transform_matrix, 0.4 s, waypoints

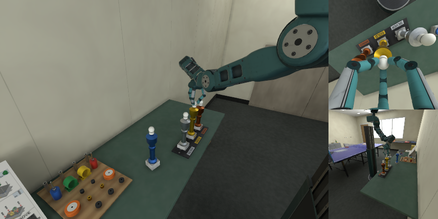R 464 -383 287, 0 0 -100, 83 55 0, 24, tips 0 -20 152, 18 10 153, -17 10 152. Base. Camera 158 461 697, 47 -75 -47, -85 -53 1
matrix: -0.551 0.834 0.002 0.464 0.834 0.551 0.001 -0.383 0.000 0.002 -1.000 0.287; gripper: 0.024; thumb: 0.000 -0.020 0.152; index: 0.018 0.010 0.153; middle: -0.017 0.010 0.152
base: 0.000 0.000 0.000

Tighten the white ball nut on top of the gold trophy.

matrix: -0.912 0.409 0.003 0.465 0.409 0.912 0.002 -0.382 -0.001 0.003 -1.000 0.297; gripper: 0.023; thumb: 0.000 -0.021 0.153; index: 0.017 0.010 0.151; middle: -0.017 0.010 0.153
